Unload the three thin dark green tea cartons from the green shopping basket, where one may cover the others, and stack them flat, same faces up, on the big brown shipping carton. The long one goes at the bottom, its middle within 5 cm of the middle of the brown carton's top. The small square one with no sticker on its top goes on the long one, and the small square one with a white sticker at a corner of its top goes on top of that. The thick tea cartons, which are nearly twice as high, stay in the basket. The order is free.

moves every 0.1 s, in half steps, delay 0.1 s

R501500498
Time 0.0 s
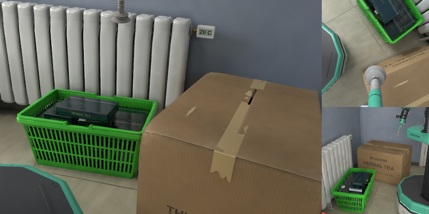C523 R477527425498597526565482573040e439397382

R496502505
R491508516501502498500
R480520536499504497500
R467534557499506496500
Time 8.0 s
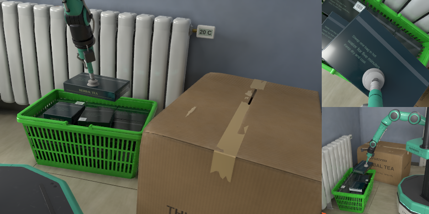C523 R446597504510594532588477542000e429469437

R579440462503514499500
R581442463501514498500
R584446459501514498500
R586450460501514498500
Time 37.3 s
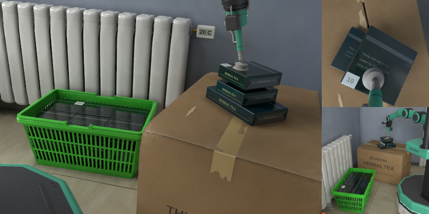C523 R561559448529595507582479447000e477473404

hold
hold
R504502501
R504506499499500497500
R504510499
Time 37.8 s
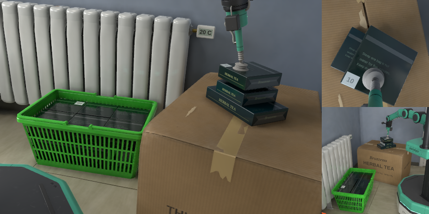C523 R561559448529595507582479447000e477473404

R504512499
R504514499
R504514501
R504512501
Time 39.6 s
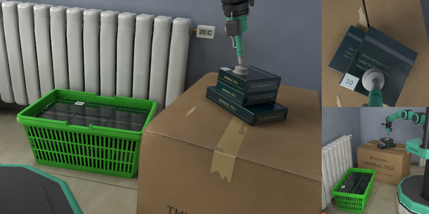C523 R562563448528596506582479447040e477475404

R497488497501500498500
R494474494501500496500
R485450489501500492500
R474432483501500490500
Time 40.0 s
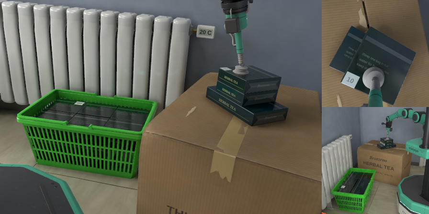C523 R561560448530595506582478447040e476470403

R455426475
R438434464
R433444460
R438458464
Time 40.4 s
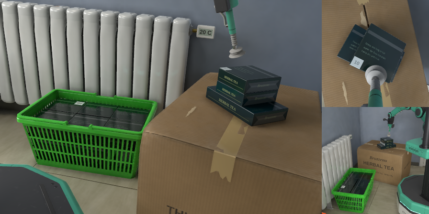C523 R552545443535594507581474447040e467449399

R454474473499500504500
R472484483
R488492490
hold
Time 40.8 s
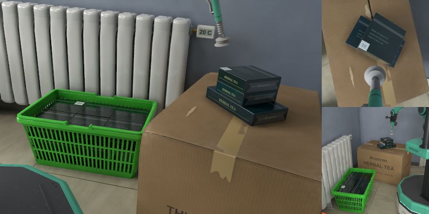C523 R541539437533594507581475447040e458438394

hold
hold
hold
hold
R497494497
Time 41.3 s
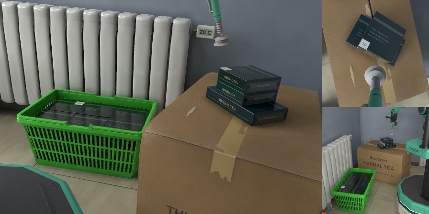C523 R541539436533594506581475447040e459438394

hold
R497496497
hold
hold
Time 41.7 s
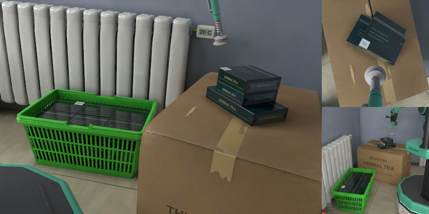C523 R541538436533594506581475447040e458438393

hold
hold
hold
hold
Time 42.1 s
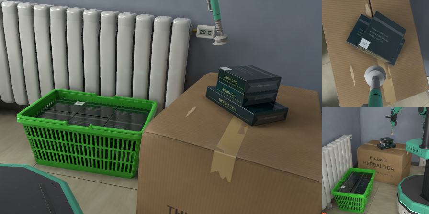C523 R541538436533594506581475447040e458438393

hold
hold
hold
hold
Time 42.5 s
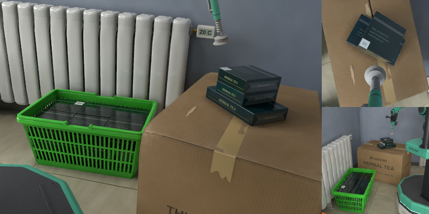C523 R541538436533594506581475447040e458438393

done
